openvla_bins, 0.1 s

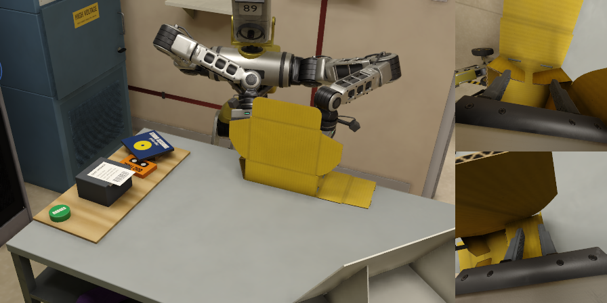R 68 -9 1583, -2 100 -3, -89 -1 45, 27. L 280 30 1552, -1 85 53, -41 48 -78, 74. Camera 933, 1 -84 -54

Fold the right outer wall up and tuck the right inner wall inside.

129 128 127 134 121 140 61 128 128 128 128 128 128 170
